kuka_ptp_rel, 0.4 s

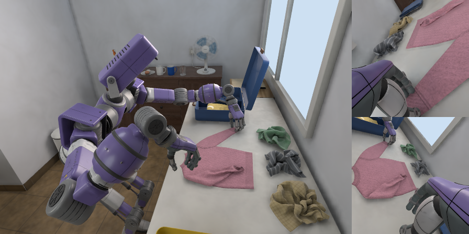R joints 106 68 -40 113 96 -93 4, 461 -261 223, -7 -5 -100, 76 64 -9, 31, tips 15 24 125, 21 70 125, 4 70 125, -12 70 121. L joints 97 37 -37 48 82 -81 -59, 655 306 19, 0 0 -100, -55 84 0, 30, tips 15 -25 124, 21 -69 126, 4 -70 126, -13 -70 122. Torso joints 332. Base. Camera 589 -750 690, -23 84 -49, 97 22 -7

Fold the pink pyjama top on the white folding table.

R: PTP_REL {A1 0.03, A2 -0.09, A3 -0.04, A4 -0.07, A5 -0.06, A6 -0.03, A7 0.00}
R: GRIP(31.3)
L: PTP_REL {A1 -0.45, A2 -0.34, A3 0.10, A4 -0.72, A5 -0.03, A6 0.65, A7 -0.78}
L: GRIP(30.0)
